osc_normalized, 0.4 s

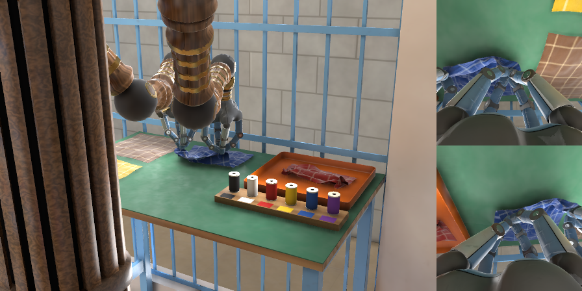R 708 82 49, 5 7 -100, 69 71 9, 0, tips 0 0 179, 14 1 172, 2 13 175, -13 2 171. L 700 241 48, 5 0 -100, -72 70 -4, 0, tips 0 6 179, 11 -1 180, 0 -10 179, -13 -4 179. Base. Camera -643 -750 618, 80 50 -33, 52 -85 -2

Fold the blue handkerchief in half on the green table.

[0.073, -0.021, 0.085, -0.063, -0.042, -0.014, 1.00, 0.000, 0.000, 0.000, 0.000, 0.000, 0.000, 0.000, 0.000, 0.000, 0.000, 0.000, 0.000, 0.073, 0.029, 0.072, -0.003, -0.040, 0.000, 1.00, 0.000, 0.000, 0.000, 0.000, 0.000, 0.000, 0.000, 0.000, 0.000, 0.000, 0.000, 0.000, 0.000, 0.000, 0.000]
